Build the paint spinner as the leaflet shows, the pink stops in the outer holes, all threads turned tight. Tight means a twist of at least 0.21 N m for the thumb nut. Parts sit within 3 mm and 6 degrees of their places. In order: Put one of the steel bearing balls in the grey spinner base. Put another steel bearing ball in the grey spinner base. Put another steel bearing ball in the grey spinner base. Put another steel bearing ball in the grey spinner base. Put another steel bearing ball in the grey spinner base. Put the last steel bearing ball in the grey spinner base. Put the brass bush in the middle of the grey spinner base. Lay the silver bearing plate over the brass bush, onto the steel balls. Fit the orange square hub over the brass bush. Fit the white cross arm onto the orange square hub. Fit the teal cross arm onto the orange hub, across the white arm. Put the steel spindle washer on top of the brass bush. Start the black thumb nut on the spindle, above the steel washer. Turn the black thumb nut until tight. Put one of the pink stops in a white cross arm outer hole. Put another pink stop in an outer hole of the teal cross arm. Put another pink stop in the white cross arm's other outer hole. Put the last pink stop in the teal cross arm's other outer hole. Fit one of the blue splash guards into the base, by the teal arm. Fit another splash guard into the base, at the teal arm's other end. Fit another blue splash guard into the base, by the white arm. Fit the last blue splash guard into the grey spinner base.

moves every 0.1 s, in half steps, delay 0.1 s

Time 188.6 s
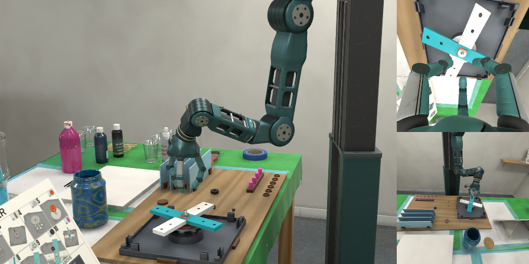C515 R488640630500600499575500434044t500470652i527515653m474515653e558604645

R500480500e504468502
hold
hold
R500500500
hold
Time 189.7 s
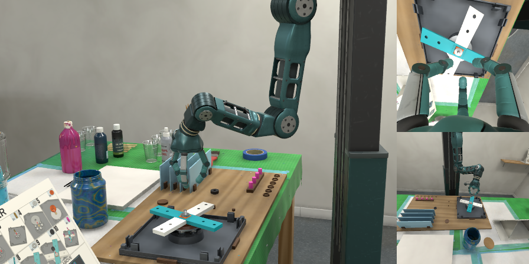C515 R491637630501600499575499434044t500470652i527515653m474515653e565597645

B468500499
B484500500
hold
hold
hold
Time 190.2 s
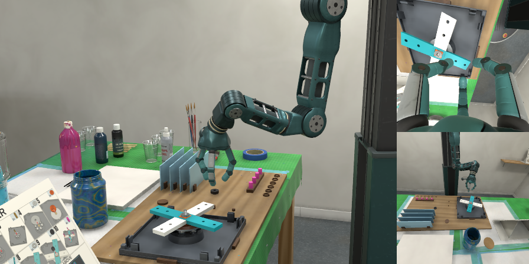C515 R511636629499600500575500434044t500470652i527515653m474515653e579597644

hold
hold
hold
hold
hold
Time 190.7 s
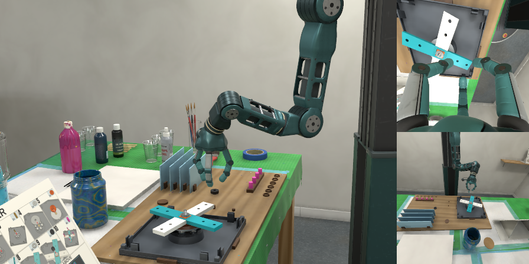C515 R509636629500600499575500434044t500470652i527515653m474515653e579597644

hold
hold
R505492518500502500500
R505490543500504500500
R503500573500506500500
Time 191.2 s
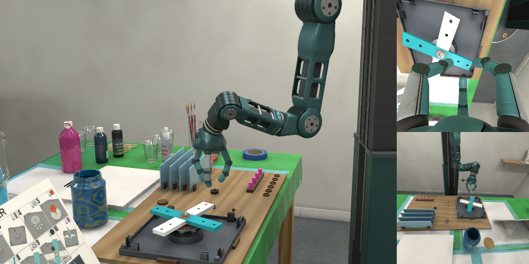C515 R508636630500600499575499433044t500470652i527515653m474515653e579597644

R502514595500506500500
R504524606500508500500
R507528606501508502500
R509532605503508501500
R506532605503508501500
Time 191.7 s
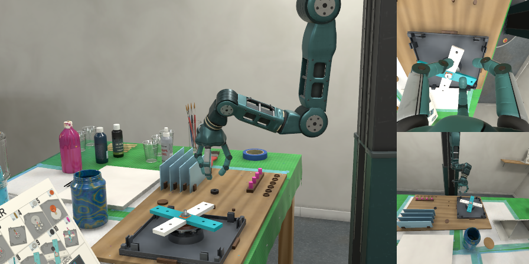C515 R509639652500600499571499429044t500470652i527515653m474515653e585598648

R503534604503508501500
R503536604501508502500
R503538604501508502500
R505538603503508501500
R505540603502508499500
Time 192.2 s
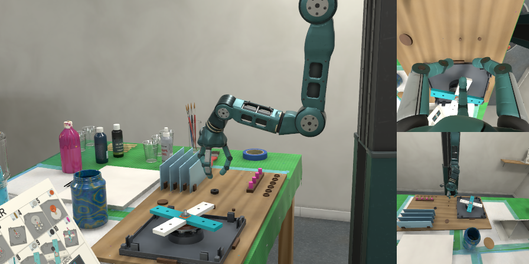C515 R511649682500600499565499424044t500470652i527515653m474515653e585598650

R504540601502508499500
R504542601503506501500
R503546600503506501500
R505548596501508502500
R504548587501508502500
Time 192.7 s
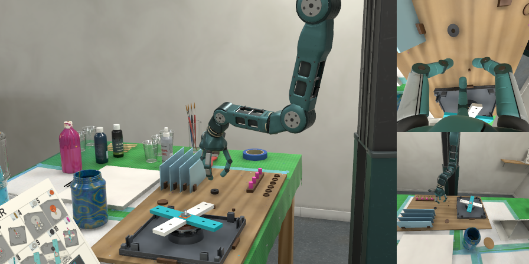C515 R512661709500600499559499420044t500470652i527515653m474515653e576597657

R503544565
R501536540503502501500
R501520519
R499506506
hold
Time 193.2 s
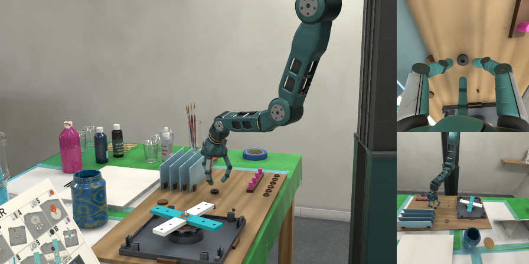C515 R513671725500600500556500417044t500470652i527515653m474515653e569594667

hold
hold
R499520498
R501542497
R501550497499500498500
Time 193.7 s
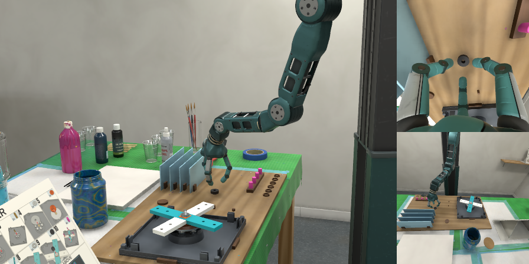C515 R513672725500600500556500417044t500470652i527515653m474515653e568594667

R500544500
R499526498
R500508500
R500500500
hold
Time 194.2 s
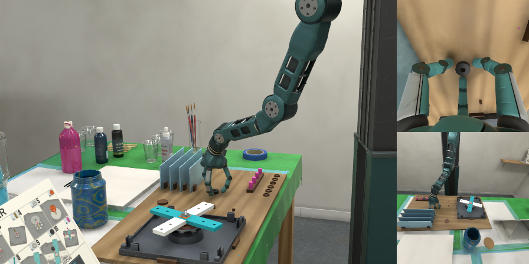C515 R513681724500600500556499417044t500470652i527515653m474515653e565592670

Rt500503500i497498500m503498500
R500502500t500505500i495497500m505497500
Rt500505500
Rt500505500i495497500m505497500
Rt500505500i495497500m505497500
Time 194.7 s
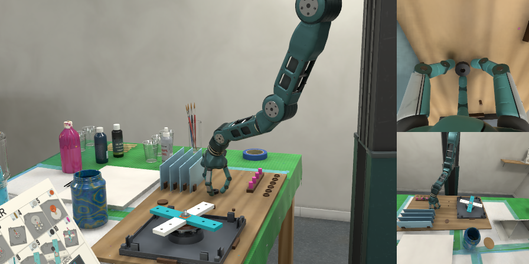C515 R513682724500600500556500417036t500474652i523513653m478513653e565592670

Rt500505500i495497500m505497500
Rt500501500i498499500m501500500
Rt500504498i494497497m506497497
R499498498t500508496i489494494m511494494
R498480494t500511495i485492492m515491492
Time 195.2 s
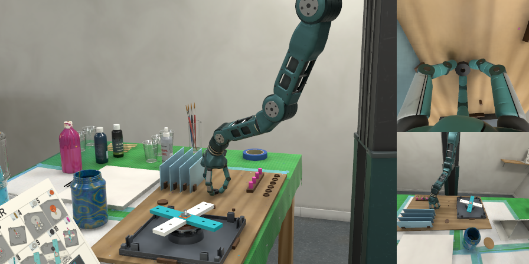C515 R513681724500600500556500417029t500477653i520511653m480511653e565592670

R497458485500496500500m514492493
R491442462500490500500
R484432438500484500500
R480434421500478500500
R478442414500476500500
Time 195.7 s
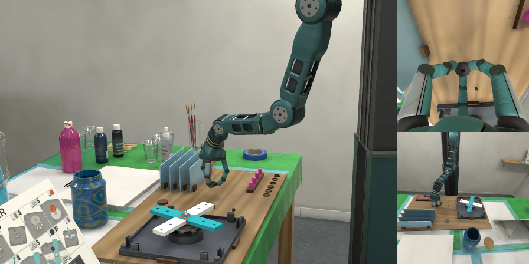C515 R511670717500600500561500421026t500478652i518511652m482511652e571595663

R474450409500474500500
R473456407497472499500
R474462404497472499500
R473466403499472498500
R473468400500472500500
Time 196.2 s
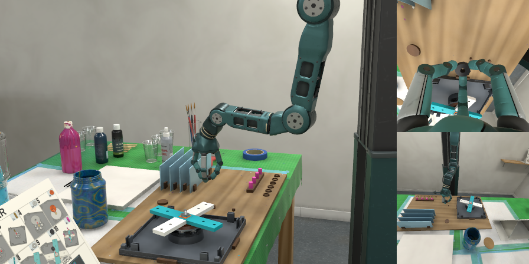C515 R505658695500600500577500436026t500478652i518511652m482511652e578597653

R473470400498474501500
R473474400497472499500
R471478401497472499500
R470482399498472501500
R472488398498472501500
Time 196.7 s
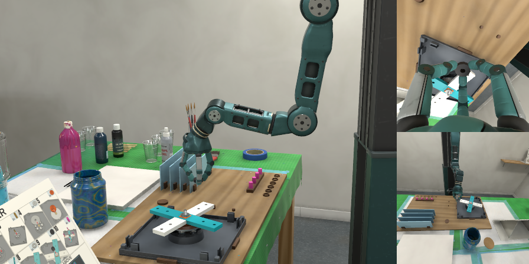C515 R497649666500600501592500460026t500478652i518511652m482511652e578597650

R474494397498472501500
R474502397499472498500
R473516403499472498500
R475530413498474501500
R484538441498484501500
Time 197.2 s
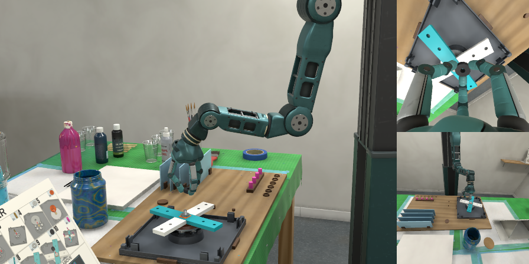C515 R490649639501600501599499485026t500478652i518511652m482511652e572596646

R491538470498492501500
R499524491
hold
R501500502
hold
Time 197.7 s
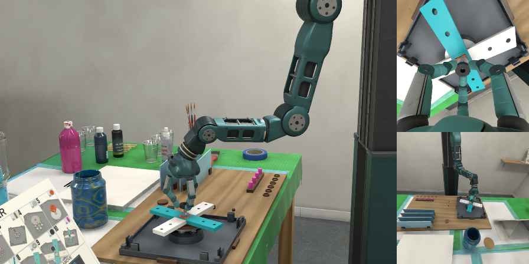C515 R488656630500600500600500494026t500478652i518511652m482511652e569596644

hold
hold
R499502503
R499506503
R501508502
R500510500
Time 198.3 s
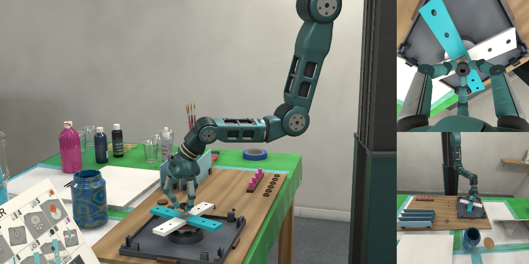C515 R488657631500600500600500493026t500478652i518511652m482511652e569596644

R500510500
R500510500
R500514500
R500500500i487492494m512492494
hold
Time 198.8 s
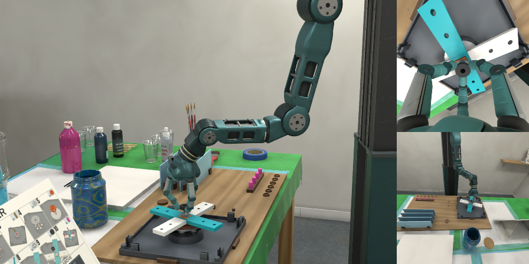C515 R488658631499600500600501493026t500478652i519511652m482510651e569596644

hold
hold
hold
hold
hold
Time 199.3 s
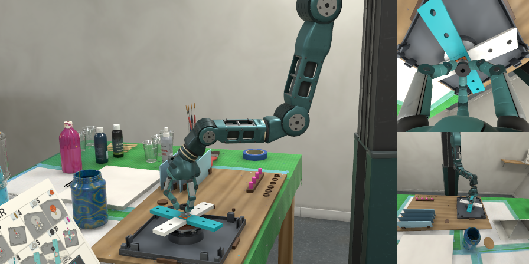C515 R488658631500600500600500493026t500478652i519511652m482510652e569596644

R499502498
R498502497
Rm512492495
R503502498m512492495
R503502501m512492494
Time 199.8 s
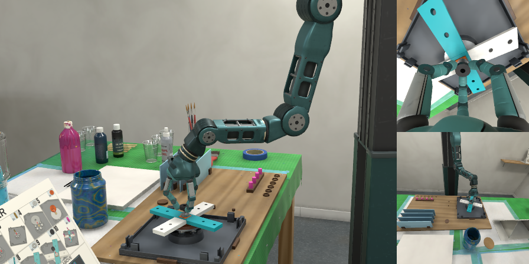C515 R488658630500600500600500493026t500478652i519511652m482511652e569596644

R502500503m512491494
R498500504m512491494
R497500502i488492494m513491494
Ri488492494m513491494
Ri488492494m513491493
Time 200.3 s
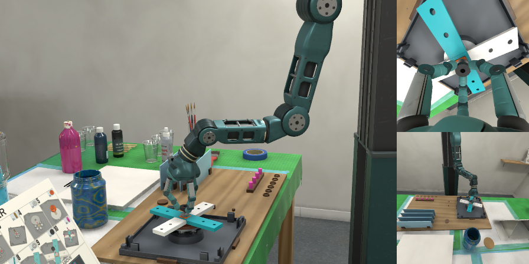C515 R488658630500600500600500493026t500479652i518511652m481511652e569596644

R500504500i488492494m513491493
R500508500i488492494m513491493
R500512500i488492494m512491494
R500512500i488492494m512491494
Ri488492494m513491493
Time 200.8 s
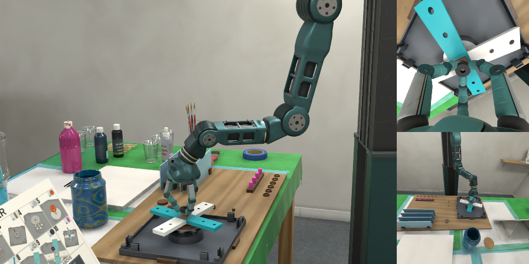C515 R488660630500600500600500493026t500479652i518511652m481511652e569596644

Ri488492494m513491493
R498500501i488492494m513491493
Ri488492494m513491493
Rm513491493
Rm513491493
Rm513491493
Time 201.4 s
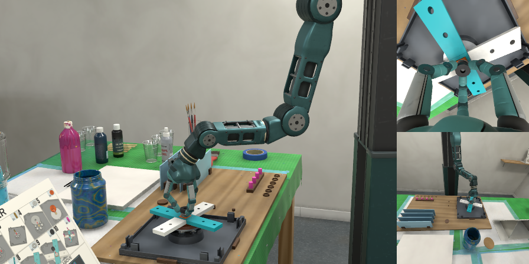C515 R488660630500600500600500493026t500479652i518511652m481511652e569596644

Rm513491493
R498502501500512500500t500511495i486491493m515489492
R499502503500538500500t500512495i485491492m515489491
R501500502500566500500i485491492m516489491
R500502500500592500500m516489491
R498502501500608500500m515489492
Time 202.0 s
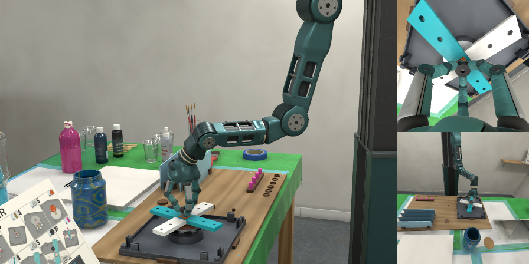C515 R488660630500600500595500468026t500479652i518510652m481511652e568595643

R498500501500612500500m515489492
R498500501500612500500m515489491
R498500501502614499500m516489491
R498500501501614497500m516489491
R498500501499612498500m515489491
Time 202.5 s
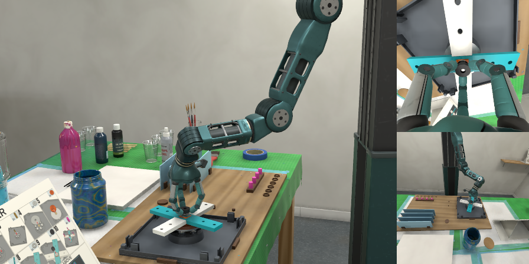C515 R488660630499600500524500403026t500479652i518511652m481511652e553589635

R498500501499612498500m515489491
R498500501499612498500m515489492
R498500501499614498500m515489492
R498500501499614498500m515489492
R498500501500614500500m515489492
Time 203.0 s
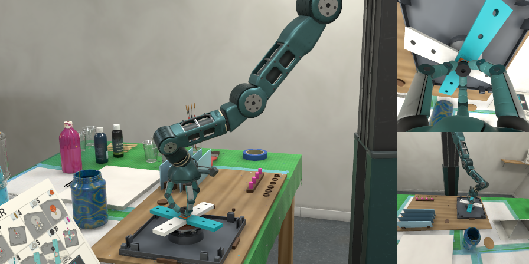C515 R488660630500600500429500429026t500479652i519511652m482511652e534577634

R498500501498614501500m515489492
R498500501497612499500m515489492
R498500501497612499500m515489492
R498500501498614501500m515489492
R498500501497614502500m515490492
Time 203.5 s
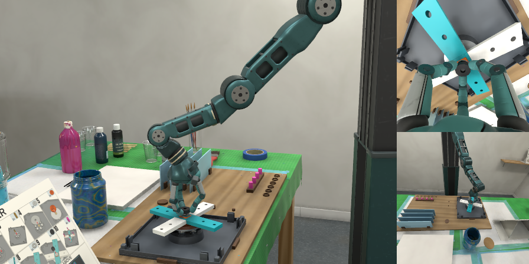C515 R488660630500600501403500524026t500479652i519511652m482510652e530574641

R499500503497614502500m515490492
R499500503498614501500m515489492
R498500501498614501500m515490492
R498500501499614503500m514490492
R499500503499614503500m515489492
